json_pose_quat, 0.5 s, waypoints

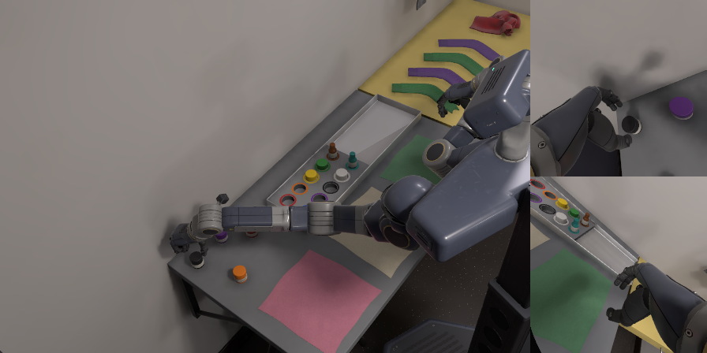R 475 -293 980, 0 0 -100, 92 40 0, 46, tips 15 16 124, 24 77 125, 7 77 125, -10 40 66, -22 39 59. L 534 613 878, 0 -1 -100, -82 -57 0, 58, tips 15 -10 124, 24 -83 125, 7 -83 125, -10 -40 66, -21 -39 59. Base. Camera -513 774 2207, 64 -26 -72, -47 -87 -11
{"right": {"position": [0.475, -0.293, 0.980], "rotation": [0.002, 0.549, 0.836, 0.001], "gripper": 0.046, "thumb": [0.015, 0.016, 0.124], "index": [0.024, 0.077, 0.125], "middle": [0.007, 0.077, 0.125], "ring": [-0.010, 0.040, 0.066], "little": [-0.022, 0.039, 0.059]}, "left": {"position": [0.534, 0.613, 0.878], "rotation": [0.002, 0.887, -0.462, 0.003], "gripper": 0.058, "thumb": [0.015, -0.010, 0.124], "index": [0.024, -0.083, 0.125], "middle": [0.007, -0.083, 0.125], "ring": [-0.010, -0.040, 0.066], "little": [-0.021, -0.039, 0.059]}, "base": [0.000, 0.000, 0.000]}

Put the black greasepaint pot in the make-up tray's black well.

{"right": {"gripper": 0.047, "little": [-0.021, 0.039, 0.058]}, "left": {"position": [0.533, 0.613, 0.836], "rotation": [0.001, 0.889, -0.458, 0.002], "ring": [-0.010, -0.040, 0.065], "little": [-0.021, -0.040, 0.058]}}
